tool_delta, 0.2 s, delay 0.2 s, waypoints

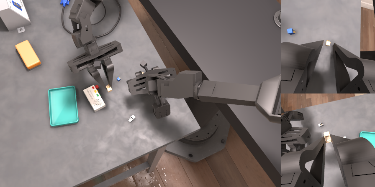R -62 735 361, 32 78 -55, -86 -2 -52, 11. L 50 826 443, -22 78 59, 94 1 34, 22. Camera 1623, 4 91 41, 100 -5 0

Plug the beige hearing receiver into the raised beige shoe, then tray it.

R499499501501500500496 L497499503500499499500
